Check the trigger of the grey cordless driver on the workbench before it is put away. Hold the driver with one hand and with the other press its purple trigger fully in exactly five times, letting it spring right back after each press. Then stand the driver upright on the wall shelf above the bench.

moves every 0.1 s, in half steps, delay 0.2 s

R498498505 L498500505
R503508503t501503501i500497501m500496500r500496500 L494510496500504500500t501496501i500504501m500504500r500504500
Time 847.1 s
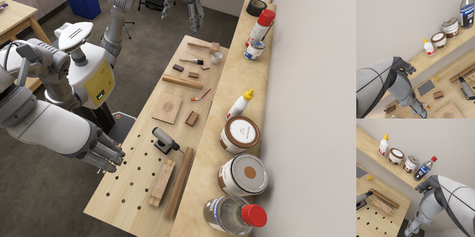C561 R463591279500600500594500466104t509490633i525612635m507613635r489613631e410596345 L509585392500600500406500533104t509510633i525388635m506387635r489387631e447596451

R513524501t501507501i500493501m500493500r500493500 L491528482500510500500t501495501i500505501m500505500r500505500
R520544501502500499500t502510500i500490500m500490500r500490500 L487550468500520500500t501494500i500505500m500505500r500505500
R519562499508500499500t502511500i500490499m500489500r500490500 L483568459498528501500t501496500i500504500m500505500r500505500
R509574496516500498500t502509499i500491499m500489500r500489500 L480578452498534501500t501497500i500503500m500504500r500504500e527506550
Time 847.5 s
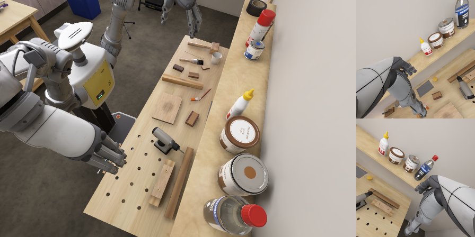C561 R464595279500600501594500467096t509495634i525606636m506607635r489608631e411596347 L508589389500600501408500538097t509506634i525392636m506391635r489391631e448596455

R496580495524500497500t501509500i500491500m500489500r500489500 L479582448498538501500t500496501m500502500r500503500e530510537
R484580492529502497500t502509500i500490500m500489500r500489500 L477580449498538501500t500488501i500506501m500504500e535516529
R477576492531502496500t501505500i500494500m500495500r500495500 L479578453498538501500t500501500i500499500m500501500e541520520
R472572494531502496500t501504500i500495500m500495500r500495500 L484576455498540501500t500496500i500502500m500502500e544524512
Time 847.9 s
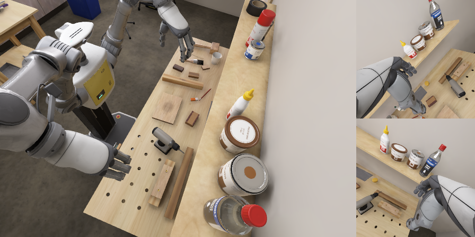C561 R466612278502599515594503467070t512507634i525594635m506593635r489594631e416598351 L504606378500600501420499561089t510501634i525396636m506395635r489395631e453596465

R471570497531500496500t501504500i500496500m500496500r500496500 L488576460498540501500t499506499i500498499m500499500e546526507
R467568498530500499500t500501500i500499500m500499500 L487576462498540501500e546528503
R464568497530502499500t501511500i500494500m500497500 L488574464498538501500
R460568497530502499500t500501500i500499500m500499500e489506463 L488574466498538501500
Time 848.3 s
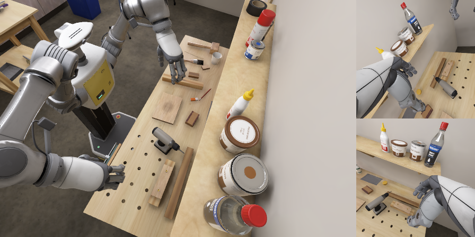C561 R461628277505593538594508467057t513513634i525587635m506587635r489587631e415598347 L501623368500600501441499581085t510499634i525397636m506397635r489396631e461601469

R458570498530504501500t500505500i500497500m500498500e488506460 L489574468498540501500
R452572500530504501500t500497500i500501500m500501500 L490574470498540501500
R450572499529504501500i500501500m500501500 L492574471498538501500
R448572499527506502500 L495576472498538501500e547548479
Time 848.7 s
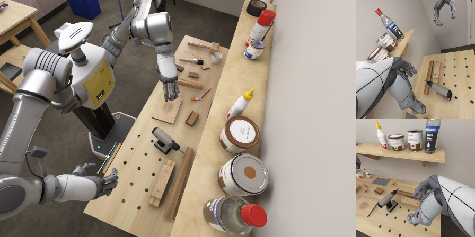C561 R452643277506581558593516468051t513518634i525585635m506585635r489586631e413599340 L499639360500600501467499594089t510501634i525396635m506397635r489396631e471607468

R448572499525506503500 L496578474498538501500e547550477
R444572501523506504500m500499500 L495578476500540500500e548556474
R442570502519506503500 L496578480500538500500e549560472
R442570500517508504500 L497582482498538501500e546564470
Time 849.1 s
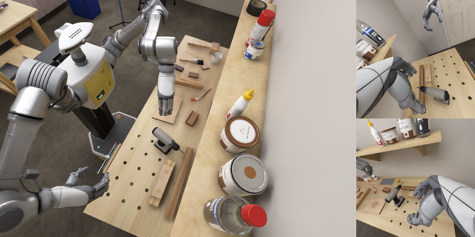C561 R442659277508568573592523468054t513516634i525586635m506586635r489586631e410601332 L498656353501600500495500600089t510501634i525396635m506397635r489396631e481617465

R441570502515508505500 L500584483498538501500e546568469
R441568502513508506500 L500588485500538500500e542572466
R440566501512508504500 L503590486500538500500e539576463
R438564501510506503500 L504596488501538502500e536580462
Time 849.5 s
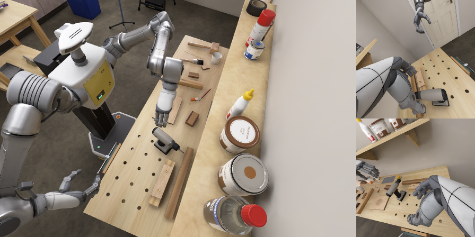C561 R429674277511558580589530466053t513516634i525586635m506585635r489586631e408604323 L498674348501600500524500597089t510501634i525396635m506397635r489396631e491630459

R436562502505504502500 L504600490501538502500e532582461
R439556503503502501500 L503596492498534501500e526578463
R446548505 L504586494500528500500e518570469
R460528503 L502566495500520500500e511554474
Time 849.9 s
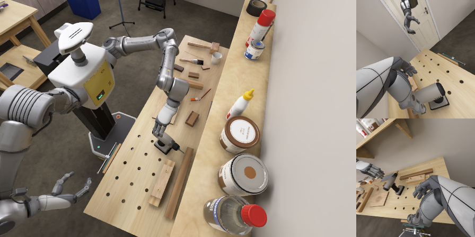C561 R416689277514553584587534464053t513516634i525586635m506585635r489586631e403608313 L499695345500600500551500586089t510501634i525396635m506397635r489396631e498646452

R479506502 L501548497500510500500
R492494501 L500528500
R497494503 L499510503499500498500
hold
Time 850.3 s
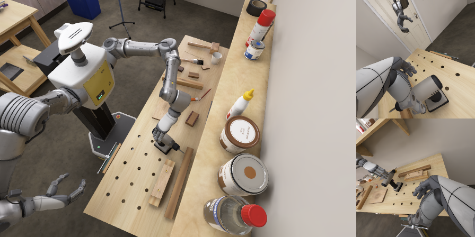C561 R410694276514553584587534464053t513516634i525586635m506585635r489586631e400611308 L500709343500600500561500579089t510501634i525396635m506397635r489396631e501657448

hold
L497498503
hold
hold
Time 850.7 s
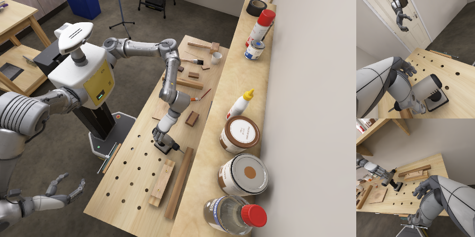C561 R409694276514553584587534464053t513516634i525586635m506585635r489586631e399610308 L500710343501600500561500579089t510501634i525396635m506397635r489396631e501658447

R498494505
hold
R498496505
hold
hold
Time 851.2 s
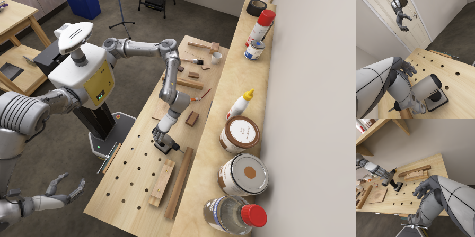C561 R409693277514553584587534464053t513516634i525586635m506585635r489586631e400610309 L500710343501600500561500579089t510501634i525396635m506397635r489396631e502658448

L498512501t500499500i500502500m500502500r500502500
L497526499t501496500i500505500m500505500r500505500
L496540500i500505500m500505500r500505500
L496550500t501496500i500505500m500505500r500505500e505528491
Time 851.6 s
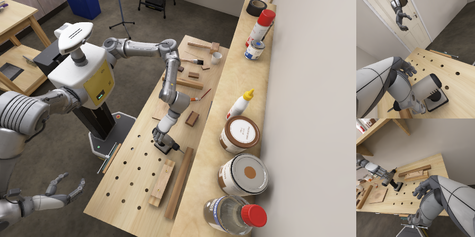C561 R409693277514553584587534464053t513516634i525586635m506585635r489586631e400610309 L500711343501600500561500579088t510501634i525397635m506397635r489396631e502658447

L496556502t501496500i500505500m500505500r500505500e505530491
L496556502498500501500t501496500i500505500m500505500r500505500e506532493
L498556501t501496500i500505500m500505500r500505500e505534491
L498550501t501496500i500505500m500505500r500505500e504532490
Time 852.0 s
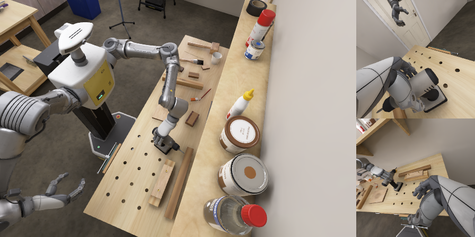C561 R409693277514553584587534464053t513516634i525586635m506585635r489586631e400610309 L499723343500600500561500579075t511495634i525404635m506404635r489404631e503663447

L499542503500500500500t501496500i500505500m500505500r500505500e503530492
L497532503t501496500i500505500m500505500r500505500e501522493
L497522503t501496500i500505500m500505500r500505500e500516496
L499512503t501495500i500505500m500505500r500505500e500510494
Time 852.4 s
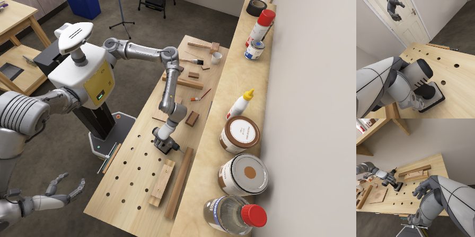C561 R409693277514553584587534464053t513516634i525586635m506585635r489586631e400610309 L499733342500600500561500579065t512491634i525410635m506410635r489409631e504669446

L499504503t501495500i500505500m500505500r500505500
Lt500501500i500505500m500505500r500505500
Lt500502500i500505500m500505500r500505500
Li500505500m500505500r500505500
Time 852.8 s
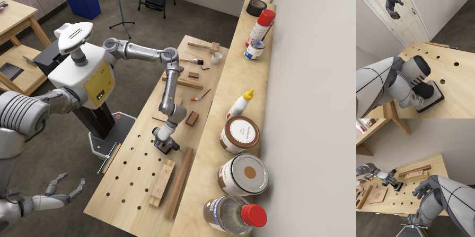C561 R409693277514553584587534464053t513516634i525586635m506585635r489586631e400610309 L499736342500600500561500579052t513485634i525417635m506417635r489416631e504671446

Li500505500m500505500r500505500
Rt501504501i500505500m500502500 Li500505500m500505500r500505500
Rt504523501i502524497m500513502r500506501 Li500505500m500505500r500505500
Rt509551493i503547487m500538501r498524500 Li500505500m500505500r500505500
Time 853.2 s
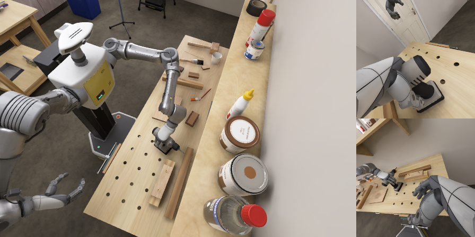C561 R409693277514553584587534464053t513516634i525586635m506585635r489586631e400610309 L499736342500600500561500579048t512488634i525423635m506423635r489422631e504671446

Rt514574474i503553478m499560489r496548491 Li500505500m500505500r500505500
Rt514566467i502540478m498558478r493558477 Li500505500m500505500r500505500
Rt509539475i501520485m498535481r494545474 Li500501500m500502500r500505500
Rt503514488i500509492r497514491 Lt501492500i500501499m500501499r500505500
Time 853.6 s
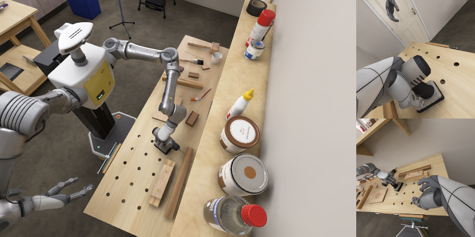C561 R409693277514553584587534464044t524577623i528638620m506636632r486623628e400610309 L499736342500600500561500579043t512488634i525429636m506429636r489429631e504671446

Rt501504495i498500499m500506495r499503497 Lt501492500i500501499m500500499
Rt499494500i492475519m499477513r500487510 Lt501492500i500503499m500502499r500503500
Rt497477497i490439530m500420514r502446518 Lt500497500i500504500
Rt494457489i492413522m502393477r506403494 Lt499498500
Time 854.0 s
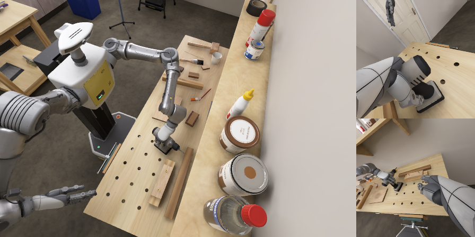C561 R409693277514553584587534464037t530602604i528651609m505660617r482651612e400610309 L499736342500600500561500579038t513483634i525429635m506429635r489434631e504671446

Rt494453484i498427506m502420452r507409454 Lt499499500
Rt497471485i501459498m503467456r506450444 Lt499499500
Ri501486498 Lt499499500
Rt500497497m500498493 Lt499499500
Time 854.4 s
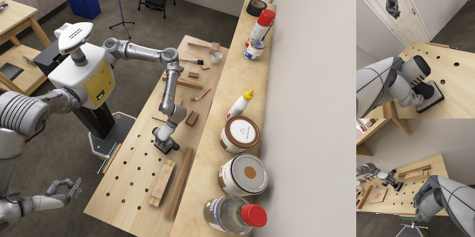C561 R409693277514553584587534464000t523556593i517563637m506550594r488546593e400610309 L499736342500600499561501579035t513481634i525430636m506429635r489435631e504671446

Rt500498499i500497499m500499494r500500496 Lt499498500
Rt500498499i501496499 Lt499489498i499509497m500506498
Rt500498499i501496499m500500498 Lt501473494i498517494m500511497
Lt502462488i497524490m500514495
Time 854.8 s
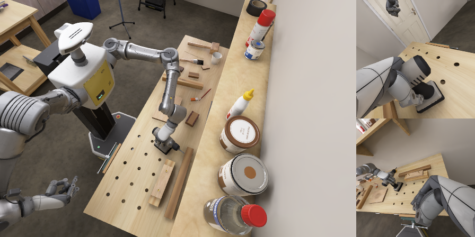C561 R409693277514553584587534464000t523550588i518555635m506547581r489543572e400610309 L499736342500600499561501579035t513481634i525430636m506429635r489435631e504671446

Lt501468489i497524490m500514494
Lt502465488i496528489m499518493r500502500
Lt501466488r500504500
Lt501465488
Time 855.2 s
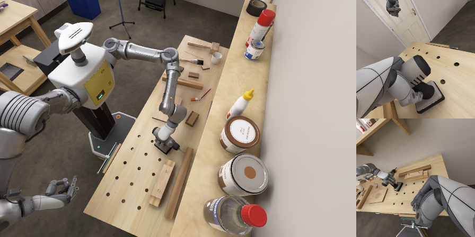C561 R409693277514553584587534464000t523548587i519552635m506547580r489543571e400610309 L499736342499600499561501579026t515474633i526432635m507431635r489435631e504671446

Lt501465487
Lt501464487
Lt501464487
R499492503e499494498 L497496503t501464487i494525489e499500492
R499482503e499486498 L497486503t501464487e499490492
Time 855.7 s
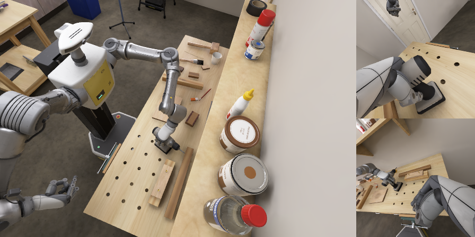C561 R409693277514553584587534464000t523548587i519552635m506547580r489543571e400610309 L499736342500600499561501579026t514475633i527434635m506433636r489439631e504671446

R497472503e501476497 L496474502t501464487e498476490
R497462503e503468497 L499458503t501464487i499527488e497464493
R496454506e504462498 L497442503t501464487e498456494
R496446506e504460500 L498430505t500464487e498452496
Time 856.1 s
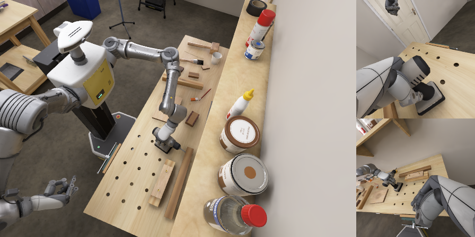C561 R410690276514553584587534464000t523548587i519552635m506547580r489543571e399607309 L499735342499600500561500579026t514475633i521433635m505433636r489439631e504669446

R496448506e504460498 L497434503t500464487e498454494
R497454503e503462497 L499442503t500464487e498456494
R499458503e503464497 L499450503t500464487i496526489e498460494
R499460503e505466496 L499452503t499464487e498462494
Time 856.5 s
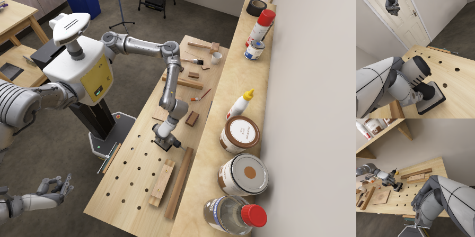C561 R409681277514553584587534464000t523548587i519552635m506547580r489543571e399597310 L499724342499600500561500579026t514475633i525433636m506433636r489439631e504659446

R498460505e504466494 L497454503t499463487i494525489e498462494
R498458505e502464495 L497452503t500462486i489519491m500516492r500507497e498462494
R497458503e502464495 L497452503t500462486e498460494
R495456504e503464497 L497450503t500462486i489520490e498460494
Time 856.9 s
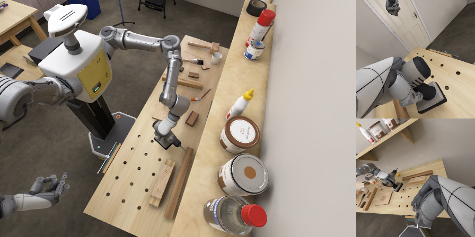C561 R409672276514553584587534464000t523548587i519552635m506547580r489543571e399589310 L499715342499600500561500579024t514476633i533439634m506433636r489438632e504650446

R497458503e503464497 L497452503t500462486e498462496
R498458505e505464496 L497452503498500496500t500462486i494523489r500503499e498462496
R498456505e505464496 L498450505t500461486e498460496
R498458505e503464497 L498450505t500461486e498460494
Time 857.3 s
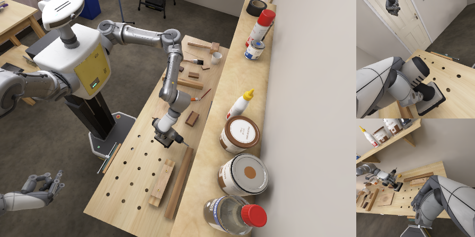C561 R409662277514553584587534464000t523548587i519552635m506547580r489543571e399580310 L499705342499600500561500579026t514477634i525435635m506434635r489442630e504641446

R497460503e502464495 L497452503t499460485m500514493r500501500e497462493
R495460504e502464495 L497452503t499460485r500500501e499462492
R497458503e505464496 L497450503t499460485e498460494
R498456505e505464496 L497452503t498460485r500498500e498460494
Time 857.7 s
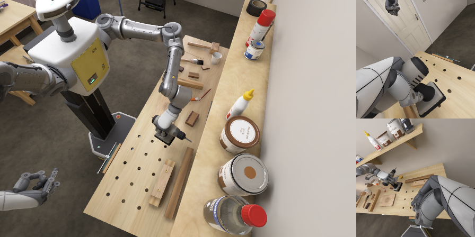C561 R410654277514553584587534464000t523548587i519552635m506547580r489543571e399572310 L499697342500600500561500579026t514477634i520435635m506434635r489442630e504633446

R498456505e503462497 L495450504t498460485r500496501e498460494
R498456505e502462495 L496450506t498460485r500498500e498460494
R495456504e502462495 L498450505t497461486i501523490r500504498e498458494
R495454504e505462496 L497450503t497461486r500506498e497458493
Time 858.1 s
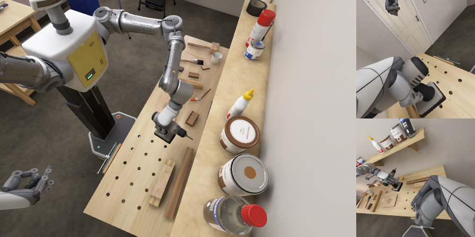C561 R410646277514553584587534464000t523548587i519552635m506547580r489543571e399563310 L499689342500600500561500579026t514477634i520435635m506434635r489441631e504624446

R497456503e505464496 L497450503t496461486i502524490e497460493
R498464505e503466492 L497456503t496460485r500502499e499464492
R498474505e503472490 L498466505t496460485r500499500e499470492
R498484505e503486492 L497478503t495460485i498522490e499486492
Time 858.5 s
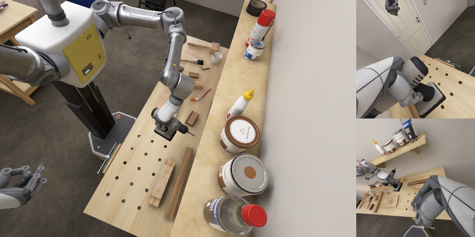C561 R409636276514553584587534464000t523548587i519552635m506547580r489543571e399554310 L499679342500600500561500579026t514478634i520435635m505435635r489443630e504615446

Re502498495 Lt495460485r500503499e499498492
Lt495460485i495520491r500504498
Lt495460485i493517492
Lt495460485r500503499
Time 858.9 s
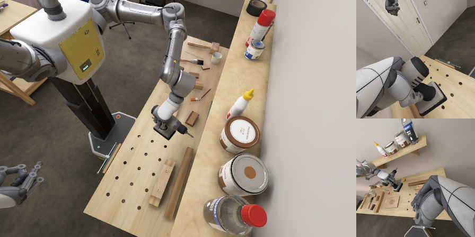C561 R409633277514553584587534464000t523548587i519552635m506547580r489543571e399549309 L499676342500600500561500579025t514477634i528437634m506434635r489441631e504611446

Lt495460485i496519492
R500498506503500501500 L491486504t495460485i497520491
R511500511507502501500 L480478499499504498500t494460485r500502499
R521502515513502499500 L465466495499508498500t494460485r500501500e492488481
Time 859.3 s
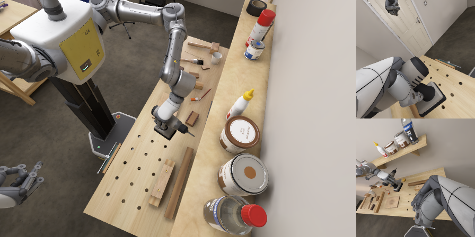C561 R410633277514553584587534464000t523548587i519552635m506547580r489543571e399549309 L499676342500600500561500579026t514477634i525436634m506434635r488442630e504611446

R531502518516504498500 L450452488499510498500t494460485i495519492e488478477
R534504519521506498500 L433442484499514498500t494460485r501502499e484470470
R535504522523506499500 L419432481499520498500t494460485e479466463
R533504523525506498500 L412428480497524499500t494460485e476470458
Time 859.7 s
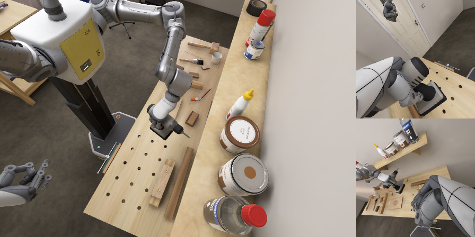C561 R415633279515545588586537466000t523548587i519552635m506547580r489543571e401551308 L493671340500600500565500576025t514477634i527437634m506434635r488442631e503608444

R531502524525506498500 L411426478497524499500t494460485r500503499e473470455
R531504524525506498500 L411426478499524498500t493460485e468472448
R531502524525506498500e505516485 L414426479499524498500t493460485e465476445
R532502526525506498500e484510483 L414428479500526500500t493460485e461476442
